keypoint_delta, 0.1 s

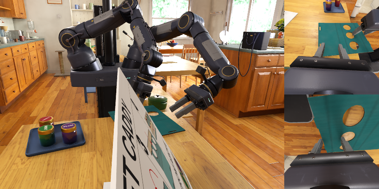R -35 316 759, -34 93 -15, 39 -1 -92, 61. L 123 275 637, -83 53 -19, -23 -1 97, 45. Camera 1131, 0 32 95, 100 -1 0

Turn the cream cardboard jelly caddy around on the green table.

R502501502495500521505501484 L500500500
